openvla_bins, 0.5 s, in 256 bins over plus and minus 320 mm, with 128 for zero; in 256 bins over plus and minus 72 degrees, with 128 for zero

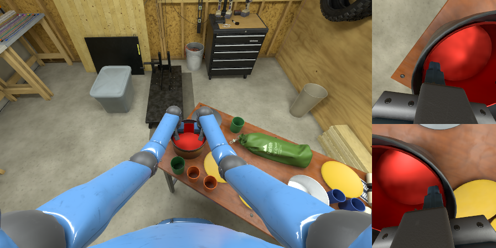R 93 81 965, 0 59 81, 100 1 -1, 0. L -60 77 966, 0 58 81, 100 2 -1, 0. Base. Head 0 54. Camera 927, 0 -59 -81

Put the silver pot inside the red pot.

128 123 121 128 128 128 3 128 123 121 128 128 128 0 128 128 128 128 128
